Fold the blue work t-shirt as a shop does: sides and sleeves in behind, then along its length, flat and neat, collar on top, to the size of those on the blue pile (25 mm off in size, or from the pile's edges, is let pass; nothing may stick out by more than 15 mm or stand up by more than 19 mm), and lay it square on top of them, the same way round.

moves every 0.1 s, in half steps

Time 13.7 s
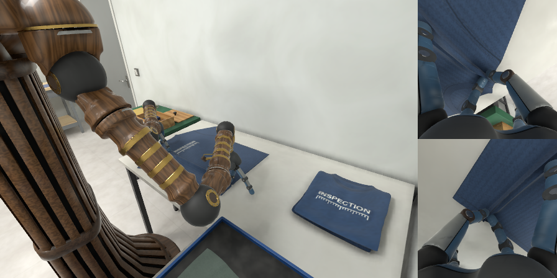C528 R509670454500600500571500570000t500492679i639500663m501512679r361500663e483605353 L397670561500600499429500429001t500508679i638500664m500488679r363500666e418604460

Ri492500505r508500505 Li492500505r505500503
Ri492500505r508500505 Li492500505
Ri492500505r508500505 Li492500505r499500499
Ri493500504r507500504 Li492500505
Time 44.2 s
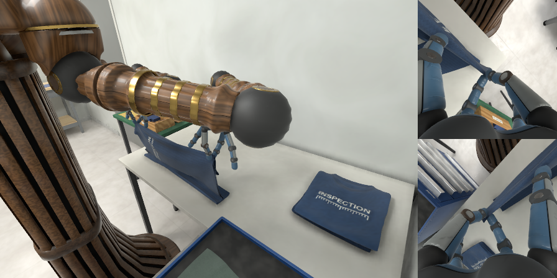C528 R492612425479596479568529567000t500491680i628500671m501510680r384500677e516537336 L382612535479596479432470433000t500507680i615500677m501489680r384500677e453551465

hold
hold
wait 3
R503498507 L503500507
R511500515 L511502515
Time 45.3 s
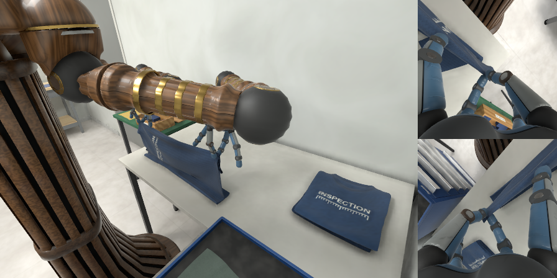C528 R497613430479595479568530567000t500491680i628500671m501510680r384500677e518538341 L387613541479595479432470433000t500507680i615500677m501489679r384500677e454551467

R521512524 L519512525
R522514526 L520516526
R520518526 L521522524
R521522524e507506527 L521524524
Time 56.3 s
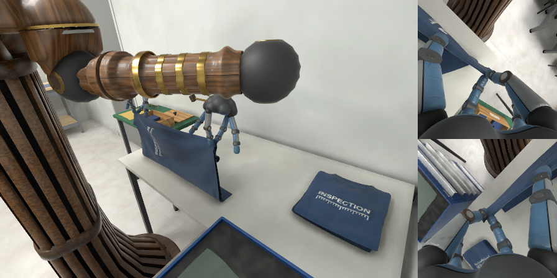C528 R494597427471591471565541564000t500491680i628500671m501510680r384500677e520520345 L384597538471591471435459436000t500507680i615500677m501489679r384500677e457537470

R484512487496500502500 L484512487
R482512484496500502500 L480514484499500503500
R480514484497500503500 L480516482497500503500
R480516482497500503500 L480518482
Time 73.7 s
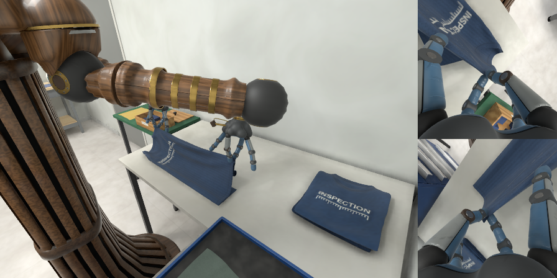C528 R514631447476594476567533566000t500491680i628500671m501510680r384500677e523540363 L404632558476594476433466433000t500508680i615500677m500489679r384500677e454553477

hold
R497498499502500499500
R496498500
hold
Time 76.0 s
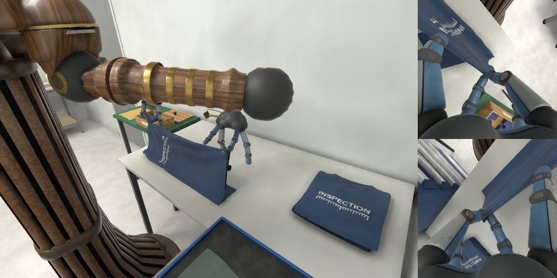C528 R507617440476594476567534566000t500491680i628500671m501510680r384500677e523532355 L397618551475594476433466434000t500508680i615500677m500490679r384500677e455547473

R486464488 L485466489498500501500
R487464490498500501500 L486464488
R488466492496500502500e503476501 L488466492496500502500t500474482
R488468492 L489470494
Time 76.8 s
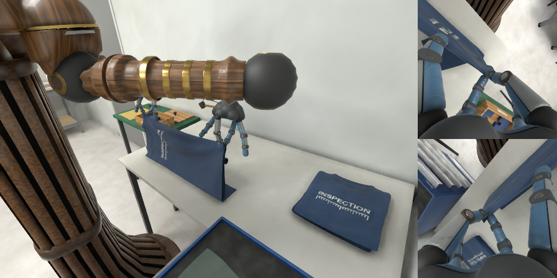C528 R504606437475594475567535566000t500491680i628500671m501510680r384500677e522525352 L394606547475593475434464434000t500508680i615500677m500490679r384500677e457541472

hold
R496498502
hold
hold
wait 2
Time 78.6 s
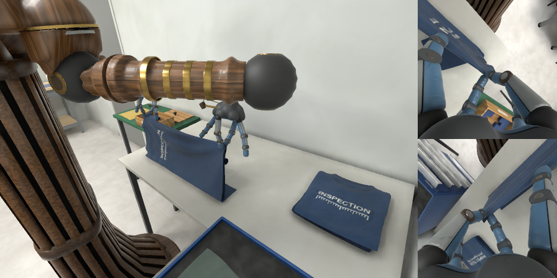C528 R504607437475593475566536566000t500491680i628500671m501510680r384500677e522526352 L394607548475593474434464434000t500508680i615500677m500490679r384500677e457541473

R504514509 L506516508
R506516510 L506518510
R509518511500500500500 L510522513500500500500
R511520515 L509522516
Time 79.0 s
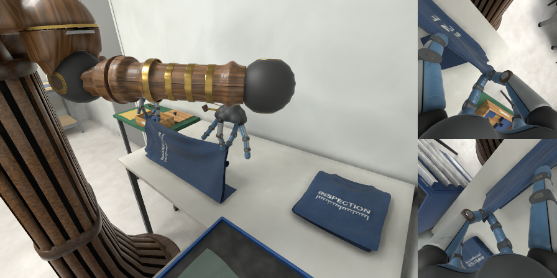C528 R506611440474593475566536566000t500491680i628500671m501510680r384500677e523528354 L396611550474593474434463434000t500509680i615500677m502491678r384500677e456543473

R513520516 L512524519502500499500
R513518516501500497500 L514520518503500497500
R513520516 L513522516
R511520517501500497500 L512524514503500497500
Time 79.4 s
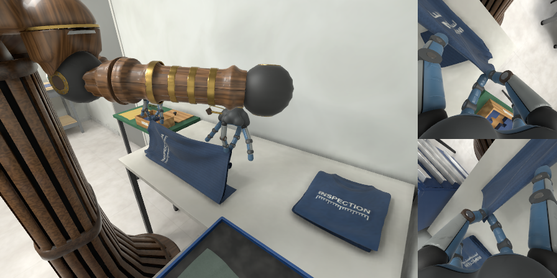C528 R510616443475594475567535566000t500491680i628500671m501510680r384500677e523531358 L400616554475593475434464434000t500509681i615500677m503492678r384500677e456545475

R510524513 L510526513m497532476
R509526511e502512514 L509528511
R509528511502500499500e501514519 L509530511
R507528512e501516517 L509530511
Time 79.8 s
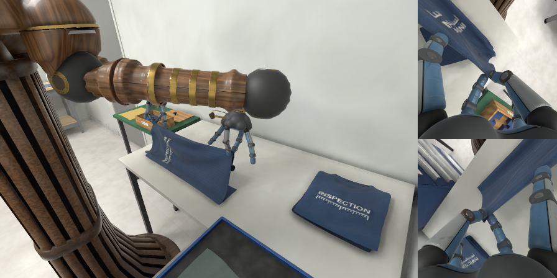C528 R513623446475594475567535566000t500491680i628500671m501510680r384500677e524534361 L403623557475594475434465434000t500509681i615500677m503492678r384500677e455548476

R507526512 L507528512
R510524513 L508526514
R510522513501500497500 L510524513502500499500
R509520511 L510522513
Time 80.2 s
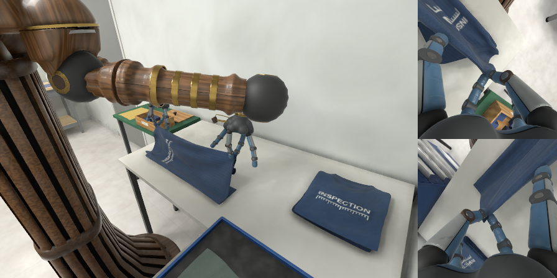C528 R515628448476594476567535566000t500491680i628500671m501510680r384500677e524538364 L405628559475594476434465434000t500509681i615500677m503493677r384500677e454551478

R509518511 L509520511501500497500
R509516511501500497500 L506518510
R506514510 L509516511501500497500
R506510508502500499500 L508512510501500497500e501498508
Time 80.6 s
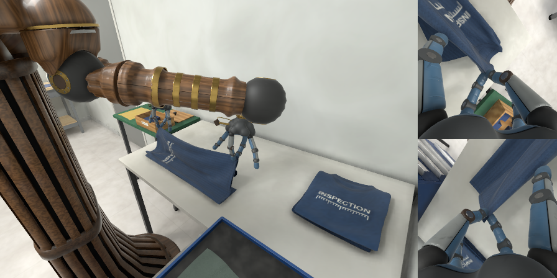C528 R518632451476594476567534566000t500491680i628500671m501510680r384500677e524540367 L408632561476594477433467433000t500508680i615500677m507494677r385500677e454553479

R502504504502500499500 L500506506
hold
R496498502
hold
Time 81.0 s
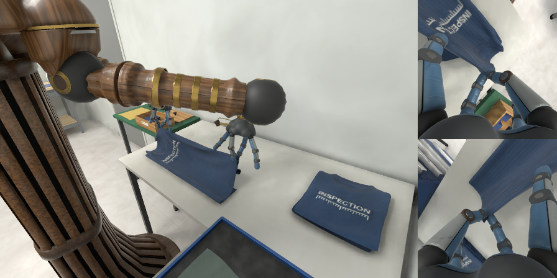C528 R518633451477594477567533566000t500491680i628500671m501510680r384500677e524541367 L408633562477594477433467433000t500508680i615500677m507494677r385500677e454552480

L498500501
hold
hold
hold
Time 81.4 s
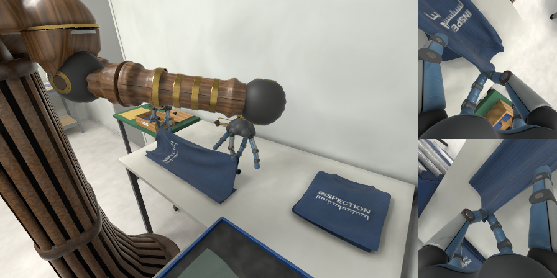C528 R518633451477594477567533566000t500491680i628500671m501510680r384500677e524541367 L408633562477594477433467433000t500508680i615500677m507494677r385500677e454552480

hold
hold
hold
hold
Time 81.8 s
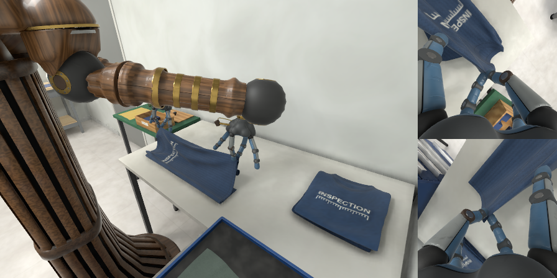C528 R518633451477594477567533566000t500491680i628500671m501510680r384500677e524541367 L408633562477594477433467433000t500508680i615500677m507494677r385500677e454552480

hold
hold
hold
hold
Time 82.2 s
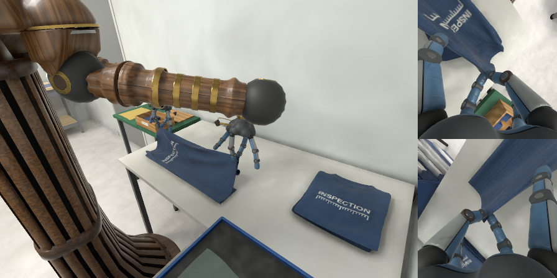C528 R518633451477594477567533566000t500491680i628500671m501510680r384500677e524541367 L408633562477594477433467433000t500508680i615500677m507494677r385500677e454552480

hold
hold
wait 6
R502504504 L502506506
R506512508 L509514511
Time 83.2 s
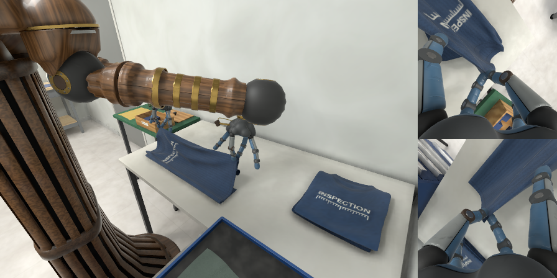C528 R518633452477594477567533566000t500491680i628500671m501510680r384500677e524541367 L408634562477594477433467433000t500508680i615500677m507494677r385500677e454553480

R510518513 L511518517
R513520516501500497500e501508523 L512520519
R513522516e500508522 L514524518
R513524516e499512524 L517526519
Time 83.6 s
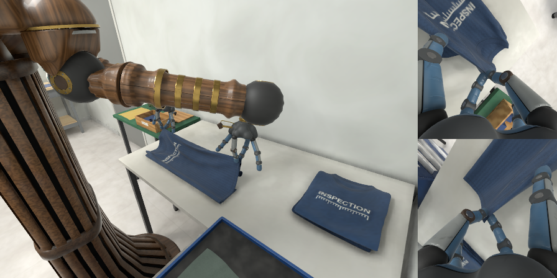C528 R522638455477595477567532566000t500491680i628500671m501510680r384500677e524543371 L412638566476594477433467433000t500508680i615500677m507494677r385500677e454555483

R514526518 L517526521501500497500
R517528519 L520528522
R517530519 L521532524
R515530520501500497500 L521534524502500499500
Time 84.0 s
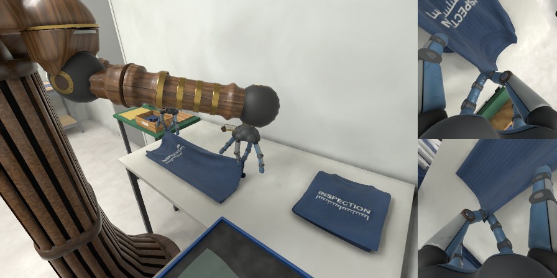C528 R526645459477595477567533566000t500491680i628500671m501510680r384500677e523547377 L417645571477595477433467433000t500508680i615500677m507494677r385500677e453557487

R517532519503500497500 L518534523
R517532519 L518532523503500497500e495508524
R517532519 L520532522e495506524
R515532520 L520532522
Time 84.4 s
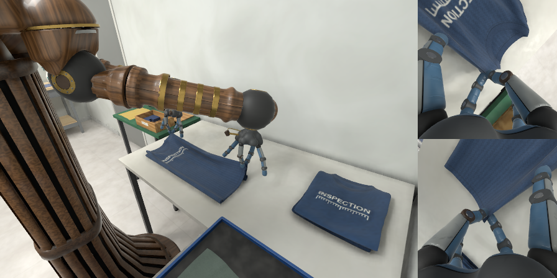C528 R530652463478595478568531567000t500491680i628500671m501510680r384500677e522551382 L422652576478595478433469433000t500508680i615500677m507494677r385500677e451560491

R514532518 L518534523
R514530518501500497500 L517534521
R513528516e494512533 L515530520
R512528514503500497500 L514528518503500497500
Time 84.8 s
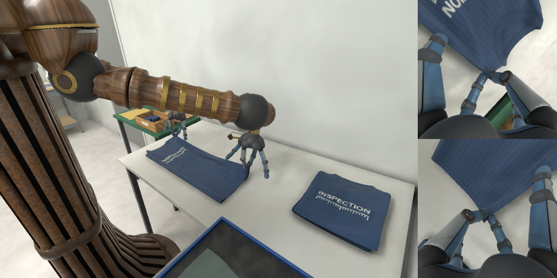C528 R534660467478595478568531567000t500491680i628500671m501510680r384500677e521554389 L426660580478595478433468433000t500508680i615500677m507494677r385500677e449563496

R512524514 L513526516
R509522511 L512524514
R508520510 L510522513
R506516508 L506518510e494504518
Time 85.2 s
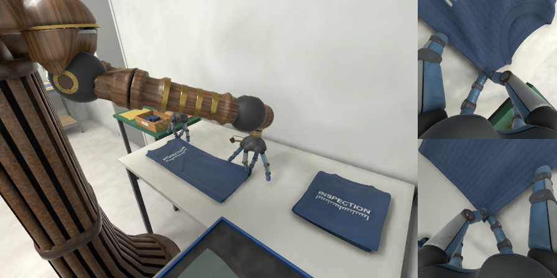C528 R537665470479595479568530567000t500491680i628500671m501510680r384500677e520558393 L430666584478595479432470433000t500508680i615500677m507494677r385500677e448566500

R502508506 L502510506
hold
hold
hold
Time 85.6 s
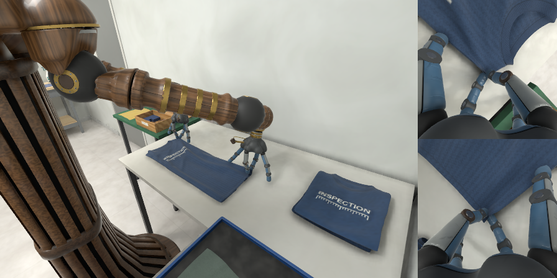C528 R537667470479595479568530567000t500491680i628500671m501510680r384500677e519558394 L430667585479595479432470433000t500508680i615500677m507494677r385500677e448566501

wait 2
Lt500474482
Rt500519487i504500497m499473480r494500497 Lt500483487i506500498m493520484r494500497
Rt500497495i505500496m499498492r483500491 Lt500506497i519500490m493496496r483500491
Rt500481499i514500490m499523500r479500488 Lt500521499i523500487m493475502r476500485
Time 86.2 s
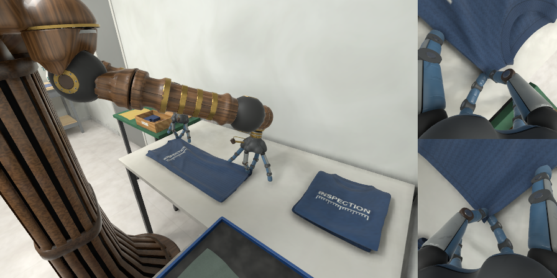C528 R537667470479596479568529567001t500490678i629500671m501510678r374500672e519558394 L430667584479595479432470433000t500511678i626500672m506493674r375500672e448566500

Rt500475500m499526501r480500487 Lt500526500i519500487m493472503r479500486
Rt500476501m499527502r486500489 Lt500523501i513500490m497472505r484500488
Rt500488500i505500496m500512500r489500491 Lt500511500m500487502
Rt500497500i505500496m500503500 Lt500503500i508500493r495500496
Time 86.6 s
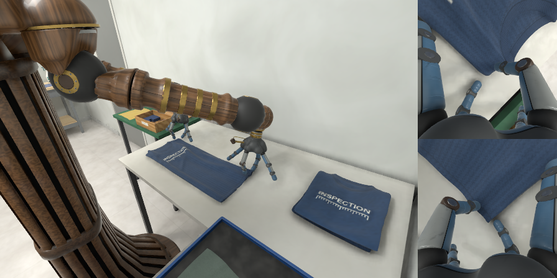C528 R537667470479596479568529567052t500464678i641500662m500536678r356500659e519558394 L430667584479595479432470433051t500536679i640500663m500465679r355500659e448566500

Ri505500496 Lt500499500i508500493
Ri505500496 Li505500496
Li504500496
Li501500499
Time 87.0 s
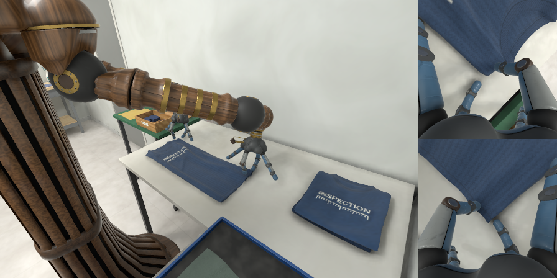C528 R537667470479596479568529567050t500465679i645500659m500535679r354500657e519558394 L430667584479595479432470433050t500535679i645500658m500465679r354500658e448566500

Ri502500498
R498490501501500497500 L500492500501500497500
R498482501503500497500 L500482500503500497500
R498474501505500496500 L500474500505500496500
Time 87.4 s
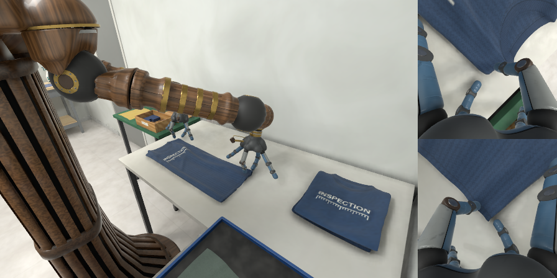C528 R537665471480596480569528567050t500465679i644500659m500535679r354500657e520557392 L431665585480596480432472432050t500535679i646500657m500465679r354500658e448565499

R497468499507500495500 L499470498507500495500
R497464499506500493500e509478485 L501466497506500493500
R496462500506500493500 L500462496506500493500
R493460503507500495500 L500460496506500493500e511476485
